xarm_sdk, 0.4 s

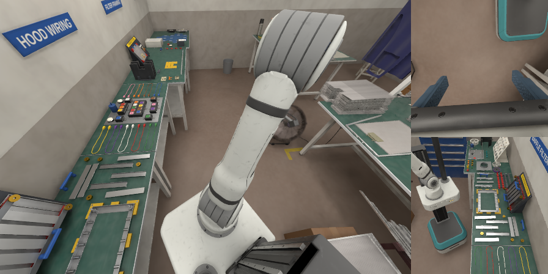R 201 -416 238, 0 0 -100, 0 100 0, 110. Base. Camera -14 106 770, 53 -36 -77, -56 -83 0
arm.set_servo_cartesian([200.7, -416.1, 238.0, 179.8, 0.0, -180.0])
arm.set_gripper_position(850)
base.move(0.0, 0.0, 0.0)

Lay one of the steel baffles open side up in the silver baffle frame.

arm.set_servo_cartesian([202.7, -414.9, 237.9, 179.9, -0.1, -180.0])
base.move(13.5, 2.8, 9.9)
